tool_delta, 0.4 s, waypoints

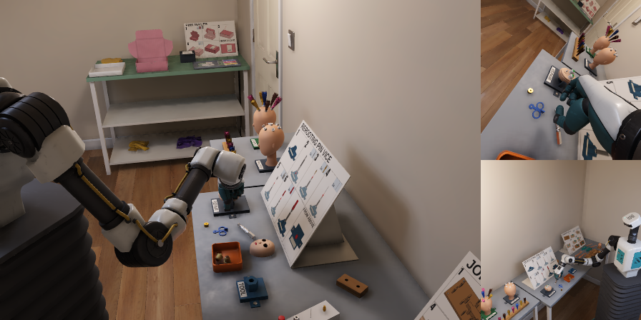R -67 695 1148, 0 100 5, -6 -5 100, 3, tips 18 34 106, 18 60 108, 6 44 74, -10 40 66, -22 39 60. Base. Camera 778, -2 42 91, 100 4 0

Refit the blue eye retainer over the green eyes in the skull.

R501494574500500504500t500500500i500500500m500500499r500500500l500500499 B500500500
